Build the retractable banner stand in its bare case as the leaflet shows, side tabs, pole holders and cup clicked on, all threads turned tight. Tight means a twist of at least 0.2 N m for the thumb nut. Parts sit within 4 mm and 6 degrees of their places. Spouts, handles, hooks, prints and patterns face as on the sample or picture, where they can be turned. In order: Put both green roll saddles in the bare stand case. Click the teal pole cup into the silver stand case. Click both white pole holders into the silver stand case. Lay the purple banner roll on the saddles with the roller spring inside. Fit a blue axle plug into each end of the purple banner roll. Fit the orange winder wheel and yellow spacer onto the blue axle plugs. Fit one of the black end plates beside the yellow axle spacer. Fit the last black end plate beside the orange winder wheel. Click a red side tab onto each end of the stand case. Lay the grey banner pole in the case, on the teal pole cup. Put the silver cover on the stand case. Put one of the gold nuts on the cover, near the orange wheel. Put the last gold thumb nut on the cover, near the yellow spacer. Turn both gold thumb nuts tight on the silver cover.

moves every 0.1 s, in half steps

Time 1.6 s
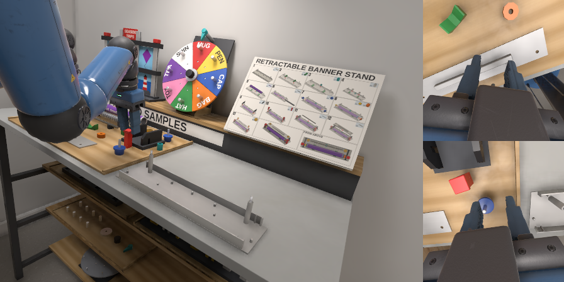C519 R440563431509599514586499450038e434531347 L386563457514599505540499409039e348533385

R450498580 L497500510502534499500
R450498580501504502500 L496500508502534499500
R450498580501504502500 L496498508502536499500
R452498576503504500500 L496498508502534499500
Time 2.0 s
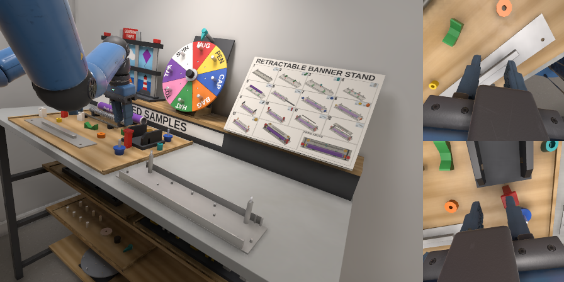C519 R428563452509599514584499446038e429522364 L386563459516599501511500401039e348532388

R456498571503504500500 L496498508500532497500
R463498558 L496500505500526497500
R474498542500502500500 L498500504502518499500
R487500522 L500498500500510500500
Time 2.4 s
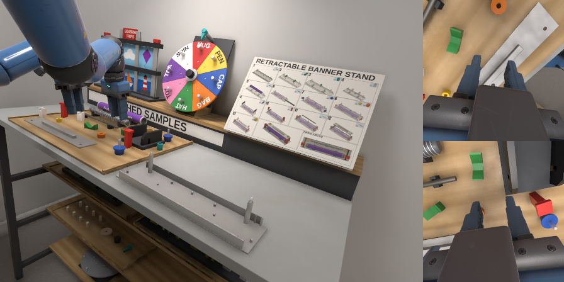C519 R421563463510599513583499444038e425511375 L385563460518598499493500400039e348531390

R496498508
R500498500503500500500
hold
L500500500
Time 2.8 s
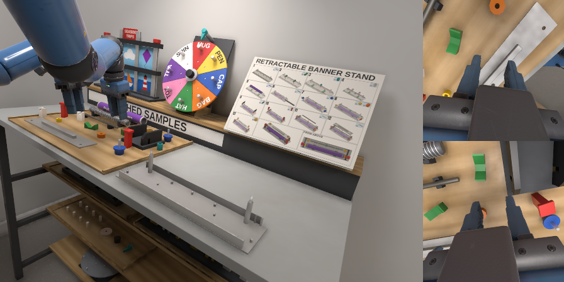C519 R421563464510598515583500444038e425511376 L385563460517598498493500400039e348531391

B502505496
B507516487
B513531475
L495504506500500500500 B518542466
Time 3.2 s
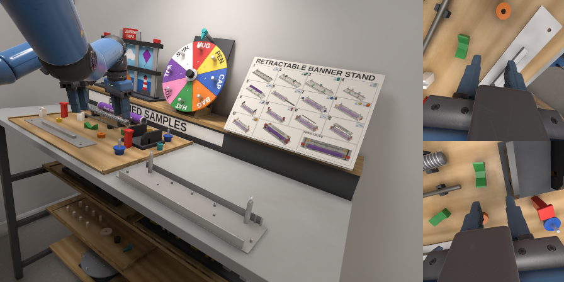C519 R423562467510598515580501440038e422511379 L387562466517599498487500401039e346531397

B520545463
B519542466
B515532474
B508517485
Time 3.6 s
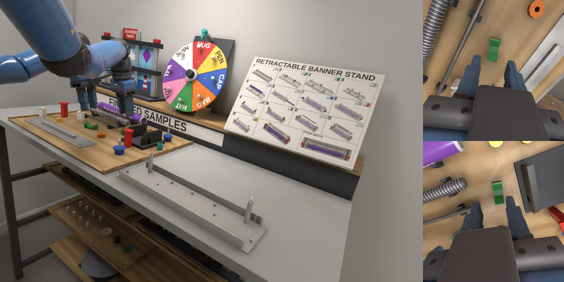C519 R423564480513598512574499432038e416511390 L387564482517598495478499402039e342531415

hold
hold
hold
hold
